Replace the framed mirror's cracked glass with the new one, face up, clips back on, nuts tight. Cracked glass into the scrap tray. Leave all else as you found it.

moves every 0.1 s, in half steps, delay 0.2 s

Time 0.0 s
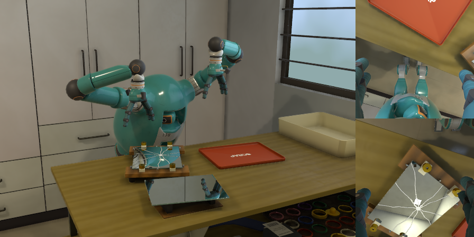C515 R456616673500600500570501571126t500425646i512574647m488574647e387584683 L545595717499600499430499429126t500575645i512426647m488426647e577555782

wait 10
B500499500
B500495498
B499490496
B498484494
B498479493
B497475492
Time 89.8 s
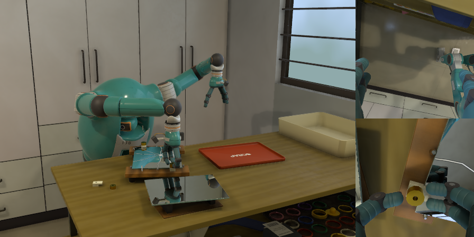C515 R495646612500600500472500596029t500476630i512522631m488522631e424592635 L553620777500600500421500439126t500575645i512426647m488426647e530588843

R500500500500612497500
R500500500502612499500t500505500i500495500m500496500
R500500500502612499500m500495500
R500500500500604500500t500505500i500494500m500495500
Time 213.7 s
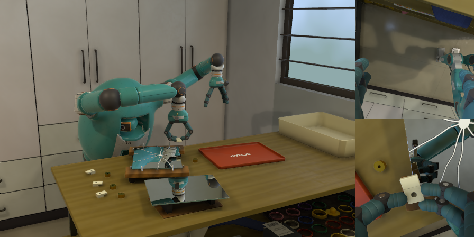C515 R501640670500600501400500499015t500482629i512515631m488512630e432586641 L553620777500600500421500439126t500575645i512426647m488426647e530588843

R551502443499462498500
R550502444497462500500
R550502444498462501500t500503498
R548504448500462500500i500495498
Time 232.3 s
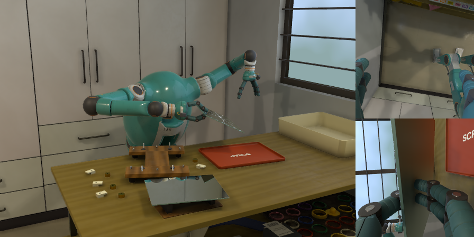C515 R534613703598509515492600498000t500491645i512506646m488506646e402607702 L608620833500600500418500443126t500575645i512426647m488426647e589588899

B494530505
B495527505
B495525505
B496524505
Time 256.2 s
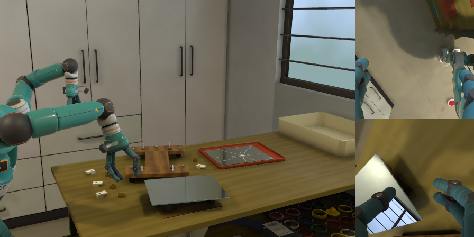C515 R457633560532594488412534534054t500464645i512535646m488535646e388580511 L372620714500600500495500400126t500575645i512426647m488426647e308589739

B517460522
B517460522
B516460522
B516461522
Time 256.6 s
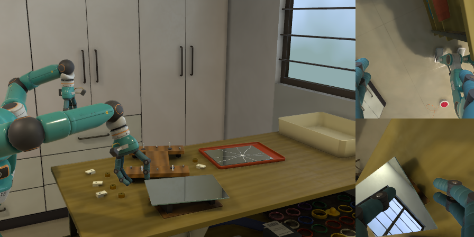C515 R466633552533594490410534528054t500464645i512535646m488535646e400580500 L372620701500600500501500400126t500575645i512426647m488426647e306589722

B516461522
B516462521
B515463520
B515463520
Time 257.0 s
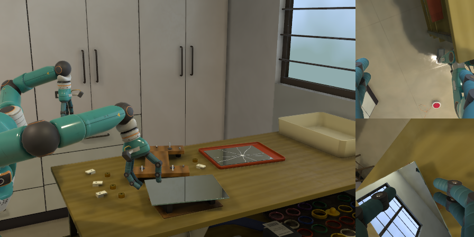C515 R476633546534594492409534522054t500464645i512535646m488535646e413580489 L371620688500600500508500400126t500575645i512426647m488426647e304589704

B514464519
B514466518
B513468518
B513469517
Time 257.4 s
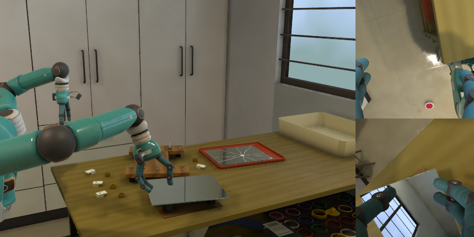C515 R485633541534594495408534516054t500464645i512535646m488535646e426580480 L372620676500600500514500401126t500575645i512426647m488426647e304589688

B512471516
B511472515
B510474514
B509477513
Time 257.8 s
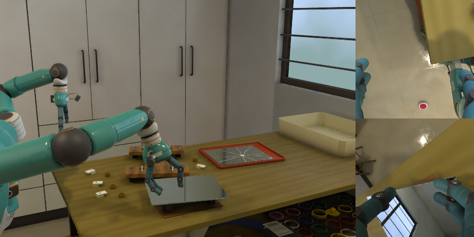C515 R493633537534594496407534512054t500464645i512535646m488535646e437580473 L373620666500600500519500402126t500575645i512426647m488426647e305589675

B508479511
B508481510
B507484509
B506486508
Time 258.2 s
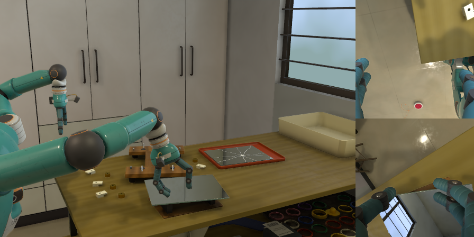C515 R499633534534594498406534508054t500464645i512535646m488535646e445580468 L374620658500600500523500403126t500575645i512426647m488426647e305589665

B504488506
B503490505
B503493504
hold
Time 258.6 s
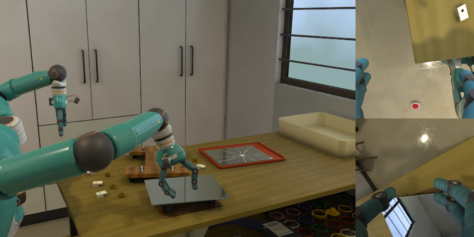C515 R503633532534594498406534506054t500464645i512535646m488535646e451580465 L375620654500600500525500403126t500575645i512426647m488426647e306589658

B501499501
hold
B500498501
B501497501
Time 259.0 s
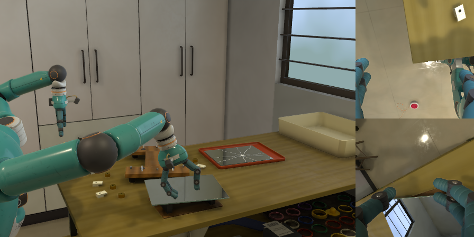C515 R504633532534594499406534505054t500464645i512535646m488535646e453580464 L376620652500600500526500403126t500575645i512426647m488426647e307589656

B501497501
B502496502
B502495503
B502495503
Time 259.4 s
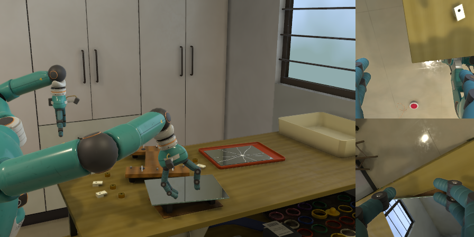C515 R504633531534594499406534505054t500464645i512535646m488535646e453580464 L376620651500600500526500403126t500575645i512426647m488426647e307589655

B502494503
B503493504
B503492504
B503492504
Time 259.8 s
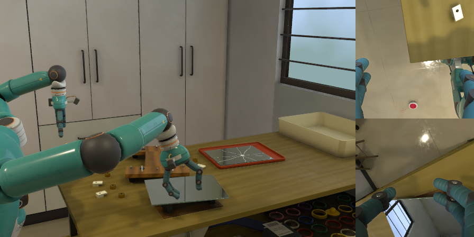C515 R506633531534594499406534504054t500464645i512535646m488535646e455580463 L376620650500600500527500404126t500575645i512426647m488426647e307589653

B503492505
B504491505
B504490505
B504490505
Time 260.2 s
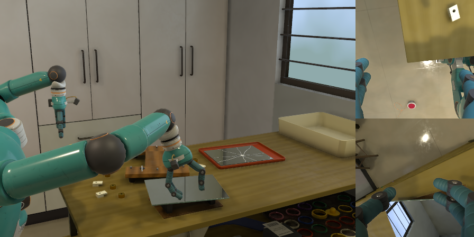C515 R508633530534594500406534503054t500464645i512535646m488535646e458580462 L377620647500600500528500404126t500575645i512426647m488426647e307589650

B504490505
B504490506
B504490506
B504490506
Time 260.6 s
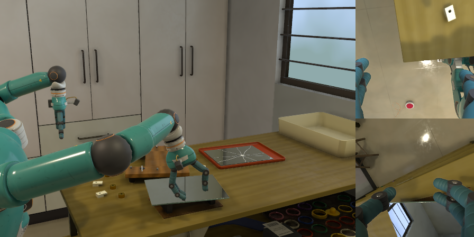C515 R510633529534594500406534501054t500464645i512535646m488535646e462580460 L378620644500600500530500405126t500575645i512426647m488426647e308589646

B504490505
B503490505
B503491505
B504491505
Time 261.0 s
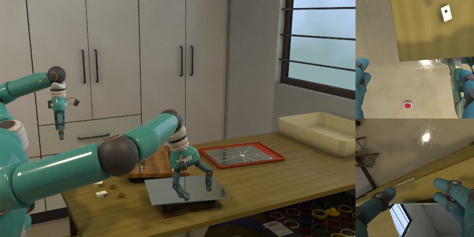C515 R513633528534594501406534500054t500464645i512535646m488535646e466580458 L378620641500600500531500405126t500575645i512426647m488426647e309589641

B504491505
B503491505
B503492504
B503493504
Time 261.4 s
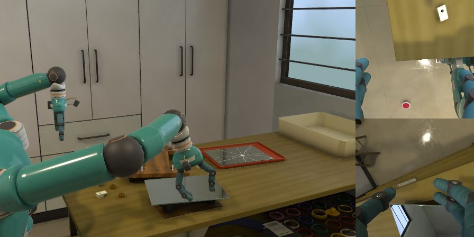C515 R515633527534594501406534498054t500464645i512535646m488535646e469580457 L379620638500600500533500406126t500575645i512426647m488426647e310589637

B503493504
B502494503
B502495503
B502496502
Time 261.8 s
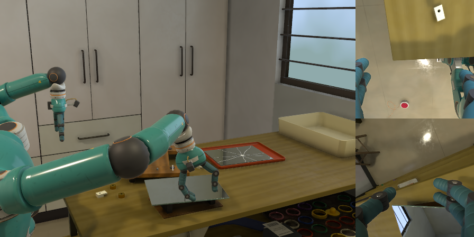C515 R518633527534594502406534497054t500464645i512535646m488535646e472580455 L380620636500600500534500406126t500575645i512426647m488426647e311589634

B502496502
B501497501
B500498501
hold
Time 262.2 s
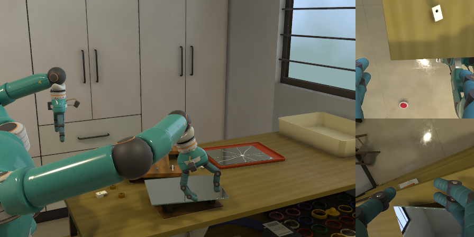C515 R519633526534594502406534496054t500464645i512535646m488535646e474580455 L380620635500600500535500406126t500575645i512426647m488426647e311589632

hold
hold
hold
hold
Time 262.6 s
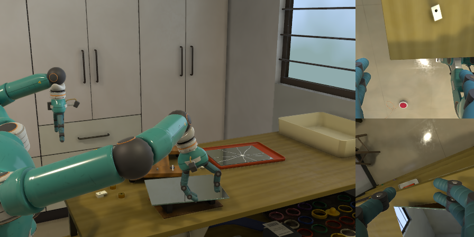C515 R519633526534594502406534496054t500464645i512535646m488535646e474580454 L380620634500600500535500406126t500575645i512426647m488426647e311589632

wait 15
R496502501506492489500t500503500i500497500m500497500
R493504504513482478500t500512500i500489500m500488500
R490506503516480473500t500512500i500488500
R490506503516480473500t500512500i500488500m500488500
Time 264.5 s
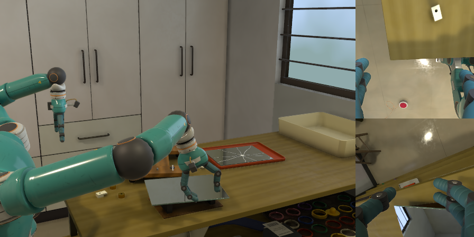C515 R519633526537593504407537495054t500464645i512535646m488535646e474580453 L380620634500600500535500406126t500575645i512426647m488426647e311589632

R493504504516478476500t500505500i500496500m500496500
R493504504516478476500t500508498i500494499m500494499
R491506502516480473500t500503500i500497500m500497500
R491504502516480473500t500504500i500496500m500495500
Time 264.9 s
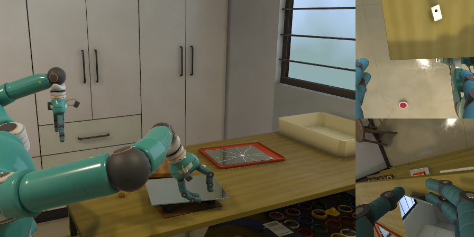C515 R517634528552582522418556487028t500477646i512522646m488523647e473582441 L380620634500600500535500406126t500575645i512426647m488426647e311589632

R493504501515478474500t500503500i500498500m500498500
R493504501515478474500t500514495i500489497m500489497
R493504501518480474500t500503499i500498499m500498499
R496504501518480474500t500508497i500493498m500493498
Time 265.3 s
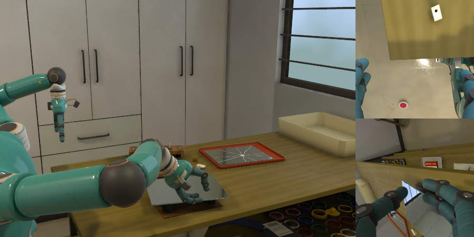C515 R515634528563567540433572483020t500482645i512519646m488518646e471586431 L380620634500600500535500406126t500575645i512426647m488426647e311589632

R496504501516478473500t500493503i500504502m500503502
R496504501516478473500m500503502
R497502500516480473500i500504502
R497502500515480474500
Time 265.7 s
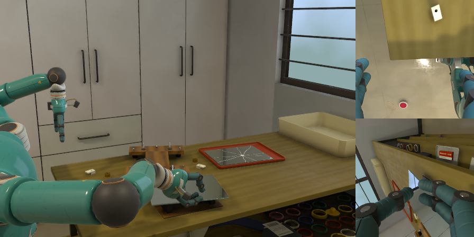C515 R514635529566548557451586484007t500489643i512513645m488513645e469592422 L380620634500600500535500406126t500575645i512426647m488426647e311589632

R496502501512476477500
R497502500509474479500t500499500
R500500497501472489500
R500498497492468497500
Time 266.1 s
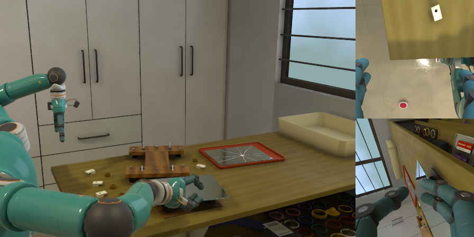C515 R513635530563529572470595488017t500483645i512517647m488516647e466599416 L380620634500600500535500406126t500575645i512426647m488426647e311589632

R502494499486466499500
R502496499486464499500
R502494499486464499500
R500492497486466499500
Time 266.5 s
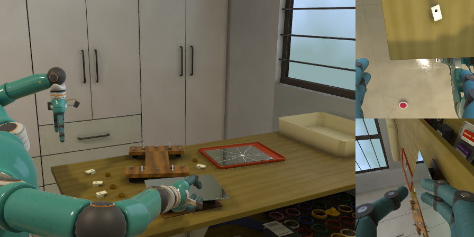C515 R512634529547529583479595478018t500482645i512517647m488516647e463597412 L380620634500600500535500406126t500575645i512426647m488426647e311589632

R502490499486466499500
R503494497484466500500
R505494496484466500500
R503494495484464500500
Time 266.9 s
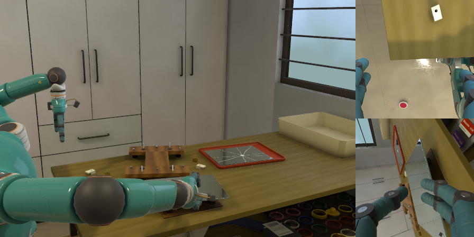C515 R512633529525537589488593465018t500482645i512517647m488516647e463584416 L380620634500600500535500406126t500575645i512426647m488426647e311588632

R502494496484464500500
R503492497486466499500
R503490497486466499500
R505492496487468500500
